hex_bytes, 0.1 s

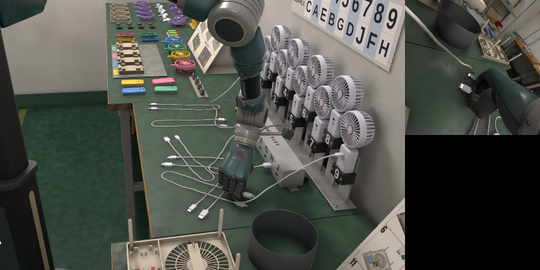R 125 676 839, -1 100 -1, -38 -1 -93, 0, tips 18 40 105, 19 54 106, 6 43 73, -10 40 65, -22 39 58. Base. Camera 1470, 2 51 86, 100 -4 0

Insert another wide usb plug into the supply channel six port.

8048007F4800800800FFF80380F7F38008008008018007EE8008007F0800800800800800800
